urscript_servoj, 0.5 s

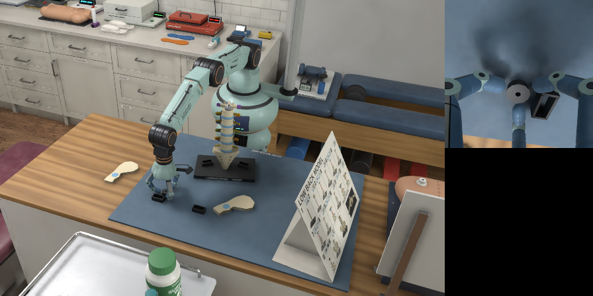R joints 4 71 39 0 66 10, 695 -54 17, 0 0 -100, 97 -26 0, 38, tips 0 -27 133, 23 14 133, -23 14 133. Torso joints 321. Base. Camera 1744 541 1054, -77 -28 -57, -36 93 3
servoj([0.0780, 1.2340, 0.6778, 0.0081, 1.1591, 0.1784])
rq_move(187)
set_thumb([0.000, -0.027, 0.133])
set_index([0.023, 0.014, 0.133])
set_middle([-0.023, 0.014, 0.133])
set_torso([0.321])
set_base([0.000, 0.000, 0.0000])

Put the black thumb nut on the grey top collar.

servoj([0.0780, 1.2417, 0.6779, 0.0082, 1.1495, 0.1784])
rq_move(218)
set_thumb([0.000, -0.020, 0.133])
set_index([0.013, 0.008, 0.133])
set_middle([-0.013, 0.008, 0.133])
